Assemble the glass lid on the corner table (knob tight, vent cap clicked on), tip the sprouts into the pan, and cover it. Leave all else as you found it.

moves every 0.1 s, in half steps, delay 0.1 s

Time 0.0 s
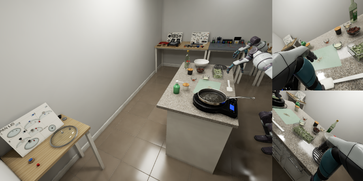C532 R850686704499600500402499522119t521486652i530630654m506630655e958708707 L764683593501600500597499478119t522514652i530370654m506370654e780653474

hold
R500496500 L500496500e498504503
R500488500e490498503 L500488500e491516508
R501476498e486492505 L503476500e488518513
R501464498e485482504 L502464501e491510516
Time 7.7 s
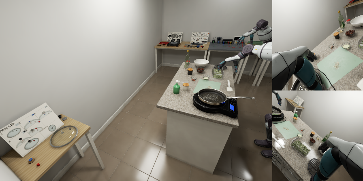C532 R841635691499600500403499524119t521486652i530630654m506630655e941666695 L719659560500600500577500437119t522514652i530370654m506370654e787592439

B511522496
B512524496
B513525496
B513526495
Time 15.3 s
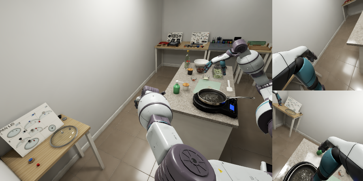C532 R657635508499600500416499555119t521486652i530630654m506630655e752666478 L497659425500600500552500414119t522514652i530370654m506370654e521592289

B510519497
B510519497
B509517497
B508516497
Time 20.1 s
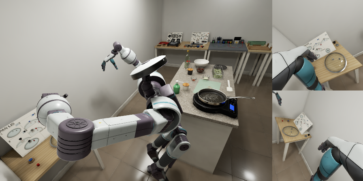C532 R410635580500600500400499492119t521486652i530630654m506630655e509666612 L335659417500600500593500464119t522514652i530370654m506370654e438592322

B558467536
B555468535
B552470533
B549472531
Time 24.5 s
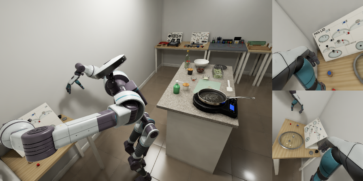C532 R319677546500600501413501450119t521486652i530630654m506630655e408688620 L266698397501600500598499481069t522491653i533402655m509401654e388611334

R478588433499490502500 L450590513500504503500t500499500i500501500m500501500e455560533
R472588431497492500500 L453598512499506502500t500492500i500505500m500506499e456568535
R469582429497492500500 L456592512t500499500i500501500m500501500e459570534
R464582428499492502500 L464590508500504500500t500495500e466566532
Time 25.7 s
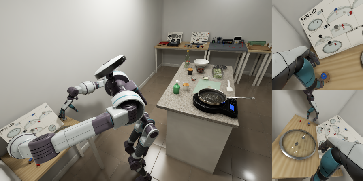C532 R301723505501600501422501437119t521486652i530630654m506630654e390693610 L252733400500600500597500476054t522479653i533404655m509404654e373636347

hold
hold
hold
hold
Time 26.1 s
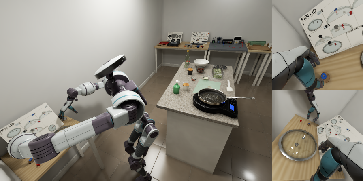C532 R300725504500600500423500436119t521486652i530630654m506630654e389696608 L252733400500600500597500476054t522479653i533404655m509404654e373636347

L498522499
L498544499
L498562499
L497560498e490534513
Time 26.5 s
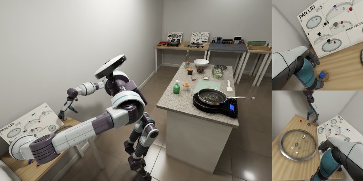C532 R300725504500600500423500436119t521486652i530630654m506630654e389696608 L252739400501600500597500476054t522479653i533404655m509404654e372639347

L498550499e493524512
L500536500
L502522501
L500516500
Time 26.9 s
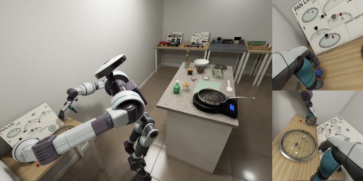C532 R300725504500600500423500436119t521486652i530630654m506630654e389695608 L252748400501600500597500476054t522479653i533404655m509404654e371645349

L500512500
L500510500
L500506500
hold
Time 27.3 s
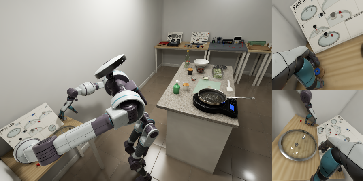C532 R300725504500600500423500436119t521486652i530630654m506630654e389695608 L252750400500600500597500476054t522479653i533405655m509404654e371647350

Lt499500500
hold
Lt499501500
L500504500
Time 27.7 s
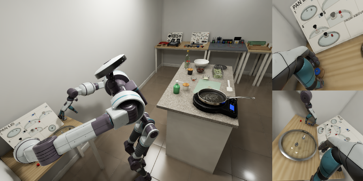C532 R300725504500600500423500436119t521486652i530630654m506630654e389695608 L252750400500600500597500476054t522479653i533405655m509404654e371647350

L500508500
L498510499
Li501500500
hold
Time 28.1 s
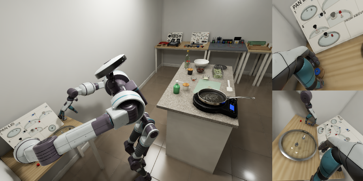C532 R300725504500600500423500436119t521486652i530630654m506630654e389695608 L252750400500600500597500476055t521480653i533405655m509404654e371647350

L501510498
hold
Lt499498500i500502500m500501500
L501506498t500495500i500505500m500505500
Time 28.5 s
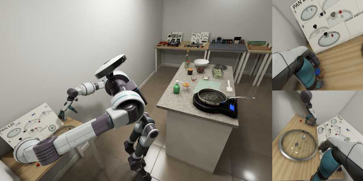C532 R300725504500600500423500436119t521486652i530630654m506630654e389695608 L252750400500600500597500477055t522480653i534405655m509404654e371647350

L501502498t500491500i500509500m500508500
L498496499t500489500i500511500m500510500
L498492499t500489500i500512500m500511500
Lt500490500i500511500m500511500
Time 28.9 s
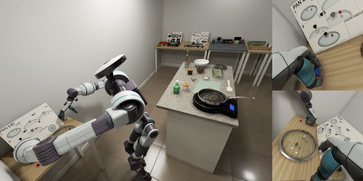C532 R300725504500600500423500436119t521486652i530630654m506630654e389695608 L252750400501600500597499476036t522471653i534415655m509414654e371647350

Lt500503500i499505500m500501500
Lt500501500m500501500
Lt500496499i499502499m500502499
Lt500490498i500504499m500505499
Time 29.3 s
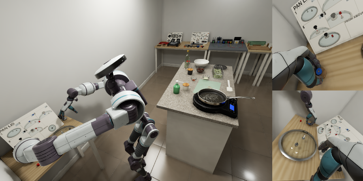C532 R300725504500600500423500436119t521486652i530630654m506630654e389695608 L252749400500600500597500476028t522469653i533422655m509419654e371646349

Lt500489498i500505499m500505499
Lm500503499
hold
hold
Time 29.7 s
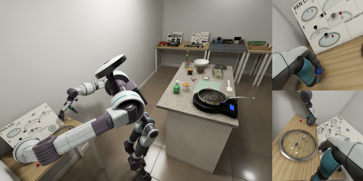C532 R300725504500600500423500436119t521486652i530630654m506630654e389695608 L252749400500600500597500476020t521463653i534422655m509424653e371646349

hold
hold
L500496500
L500488500
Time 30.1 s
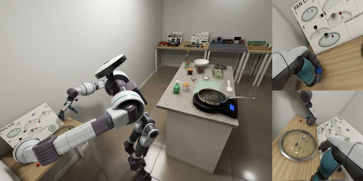C532 R300725504500600500423500436119t521486652i530630654m506630654e389695608 L252749400500600500597500476019t521463653i534422655m509425653e371646349

L500466500t501492498i499507498m500502500e501474496
L500442500e503462492
L505414506e510444487
L512402517m500501500e512436487
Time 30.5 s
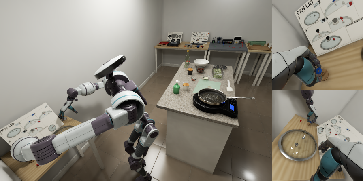C532 R300725504500600500423500436119t521486652i530630654m506630654e389696608 L252741400500600500597500476017t520461652i534423655m509426653e372642348

L532420544i499507498
L551452571
L564480591e502452507
L567492593e499460512
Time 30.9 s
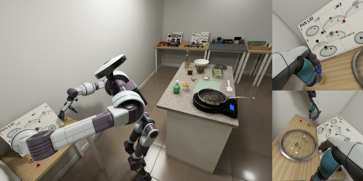C532 R300725504500600500423500436119t521486652i530630654m506630654e389695608 L259727410500600500597500476016t520461652i534423655m509427653e374630346

L569498595e496468515
L569500595e492480517
L568498596e490486520
L567500593e489490522
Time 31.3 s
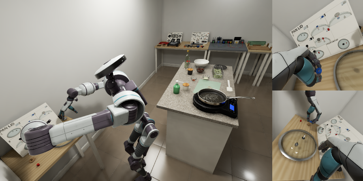C532 R300725504500600500423500436119t521486652i530630654m506630654e389695608 L273726429500600500597500476016t520461652i534423655m509427653e373623349

L567498593e488492523
L567500593t503493499i498508498e484496528
L567500593e482494534
L562498584e482498534
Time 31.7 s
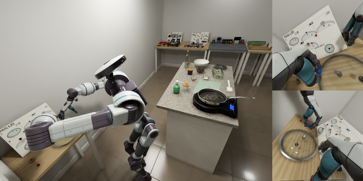C532 R300725504500600500423500436119t521486652i530630654m506630654e389696608 L287726448500600500597500476016t520462653i534423655m509427653e371622353

L549498567e484498531
L533502545e488502523
L515498524
R500500500
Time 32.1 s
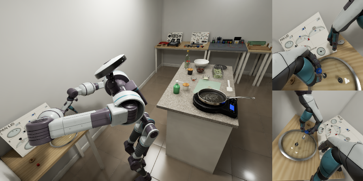C532 R300725504500600500423500436119t521486652i530630654m506630654e389695608 L296725460500600500597500476016t521462653i534423655m509427653e368621359

hold
hold
L496514495e500528490
L494528491e500556480
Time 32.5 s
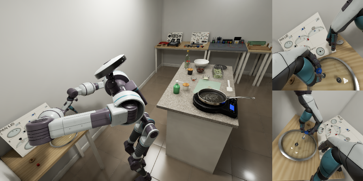C532 R300725504500600500423500436119t521486652i530630654m506630654e389695608 L296725461500600500597500476016t521462653i534423655m509427653e367621360

L494536491e499554484
L496526495e500532490
L498510499
L502506501
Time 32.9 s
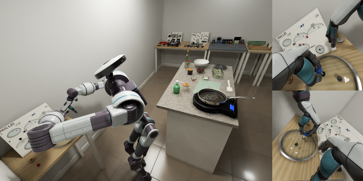C532 R300725504500600500423500436119t521486652i530630654m506630654e389695608 L295731459501600500597500476016t521462653i534423655m509427653e367629357

hold
hold
hold
hold
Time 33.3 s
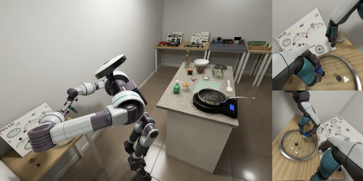C532 R300725504500600500423500436119t521486652i530630654m506630654e389695608 L295731459500600500597500476016t521462653i534423655m509427653e367630357

L500502500
L500504500
L500508500
L498508499
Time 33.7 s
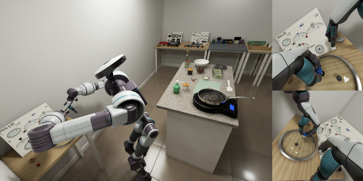C532 R300725504500600500423500436119t521486652i530630654m506630654e389695608 L295732459500600500597500476016t521462653i534423655m509427653e367631357

L498508499
L500508500
L502510501
L500510500
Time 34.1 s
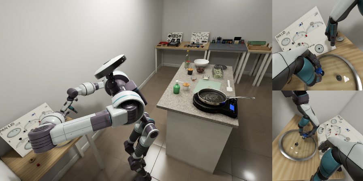C532 R300725504500600500423500436119t521486652i530630654m506630654e389695608 L295734459500600500597500476016t521462653i534423655m509427653e367632357

L500510500
L500510500
L500510500
L500510500
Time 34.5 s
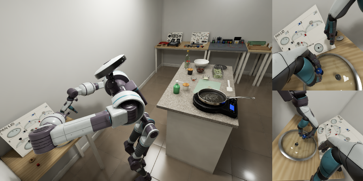C532 R300725504500600500423500436119t521486652i530630654m506630654e389695608 L295736459500600500597500476016t521462653i534423655m509427653e367634357

hold
hold
hold
Lt501494499i500505499
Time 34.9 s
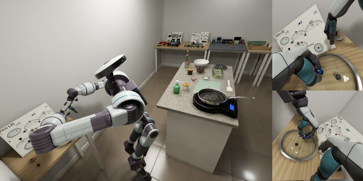C532 R300725504500600500423500436119t521486652i530630654m506630654e389695608 L295736459500600500597500476016t521462653i534423655m509427653e367634357

Lt500498500i500502500
Lt500501500i500499500
Lm500499500
Lt501501500i500499500m500498500
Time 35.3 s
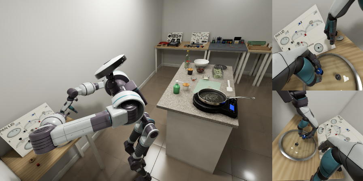C532 R300725504500600500423500436119t521486652i530630654m506630654e389695608 L295736459500600500597500476018t520463653i534423655m509427653e367634357

Lt501501500i500498500
Lt501504500i500496500m500496500
Lt501508500i500491500m500492501
Lt501509500i500491500m500492501
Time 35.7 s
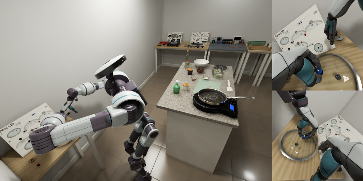C532 R300725504500600500423500436119t521486652i530630654m506630654e389695608 L295736459500600500597500476022t521464653i534421655m509423653e367634357

Lt501508500i500492500m500494501
Lt501506501i500494500
L501500498i500496500
L501494498t500501500m500499500
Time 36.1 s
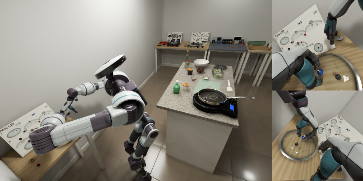C532 R300725504500600500423500436119t521486652i530630654m506630654e389695608 L295736459500600500597500476037t521471653i534412654m509416654e367634357

L500488500t500494500i500503500m500501500e500484503
L500482500t501486498i499507499m500505499
L500476500t500499500i500500501m500499500
L502474501t499502501i500501501
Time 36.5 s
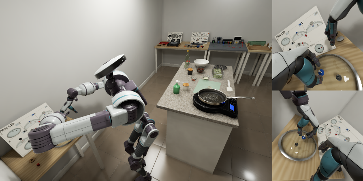C532 R300725504500600500423500436119t521486652i530630654m506630654e389695608 L295733459500600500597500476027t522464652i533415654m509419654e367632357

L500472500t499505501
L500476500
L500484500
hold
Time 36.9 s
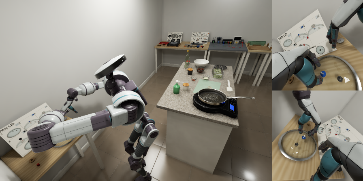C532 R300725504500600500423500436119t521486652i530630654m506630654e389695608 L295728459500600500597500476034t521469653i533415655m509415654e368629356

hold
hold
Rm500499500
Ri497500500m500482500
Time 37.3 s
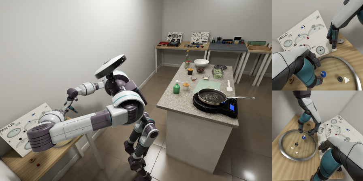C532 R300725504500600500423500436119t521486652i530630654m506630654e389695608 L295728459500600500597500476034t521469653i533415655m509415654e368628356

Ri494500500m501443481
Ri493500499m502434457
Ri495500499m502451443
Rm502480459
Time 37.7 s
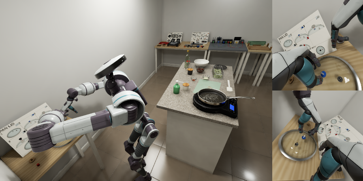C532 R300725504500600500423500437091t521486652i523629653m507565623e389695608 L295728459500600500597500476034t521469653i533415655m509415654e368628356

hold
hold
hold
Rm500500499
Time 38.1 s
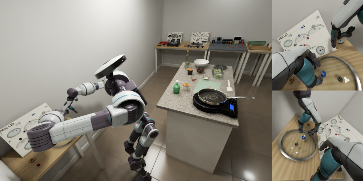C532 R300725504500600500423500436085t521486652i522629653m508554594e389695608 L295728459500600500597500476034t521469653i533415655m509415654e368628356

hold
hold
R487510520500504500500t500502500i499491502 L506476499500502500500e505478496
R476522542500508500500t500505501i499488502 L516454495500504500500e514464485
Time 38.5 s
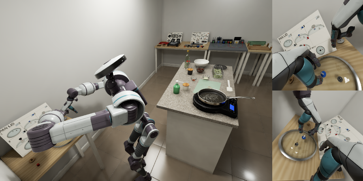C532 R300725504500600500423500437085t521486652i522629653m508554593e389695608 L295728459501600500597500476034t521469653i533415655m509415654e368628356

R467530560500510500500t500508501i500486501 L550446487499510502500e527454468
R466532565499510502500t500509501i500489500 L578462476500516500500e539464449
R462532567499510502500t500510500i500490500 L561480449500518500500e549476432
R461534565500512500500t500510500i500490498 L521498418501518498500e551488433
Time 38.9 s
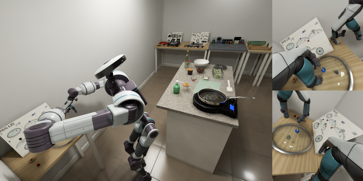C532 R293731516500600499419500442066t522496653i521612654m508554593e393693612 L306718456499600500595501468034t521469653i533415655m509415654e373621350

R456534562503512500500t500510500i501489492 L474512402500512497500
R453536555502510501500t500510500 L444518402500508497500
R451536538502508501500t500510497i501496492 L431524405500506497500
R447532520500508500500t501511490i501496493 L430522407501506498500e517504478
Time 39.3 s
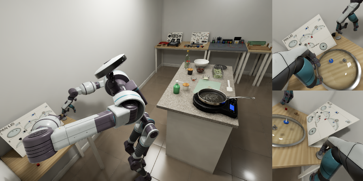C532 R285738528500600500415500448047t522509653i522599647m508554593e396692613 L300721437500600500592500461034t521469653i533415655m509415654e381620339

R448524499t502510489i500499499 L431518408500506500500e513504482
R452520484t501508500i501494498m500500498 L438516413e510504487
R455512473t499497503i500499497m501500500 L451510433502502501500
R462514471502502501500t500500496m500500501 L466508452502502501500
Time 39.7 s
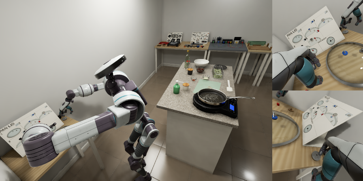C532 R274743527501600499413500451033t523521647i523593642m508554592e390699607 L287724420500600500590499457034t521469653i533415655m509415654e384621335

R468512473t500503496i500499501m500500501 L482506477
R472508477t500512494i501491499m500500496
R484506485t500500496i500501500m499500500
Rt500499499i500500499m499500500
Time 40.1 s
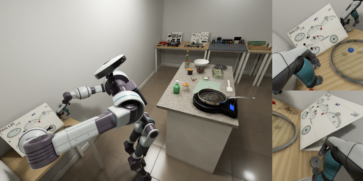C532 R268745522501600500413501451025t523526642i524589640m509554591e384704600 L284725415500600501590500457034t521469653i533415655m509415654e385623334

Rt500502499i500497498m500500498
Rt500497498i500503500m501500501
hold
R494508501i499506501
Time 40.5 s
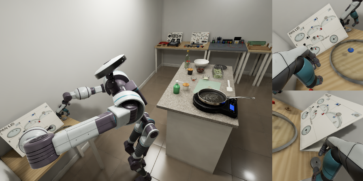C532 R268745522500600500413500451029t523524639i524592639m509554591e383705599 L284725415500600500590500457034t521469653i533415655m509415654e385623334

R484520498
R482530497
R490532497
R498526499
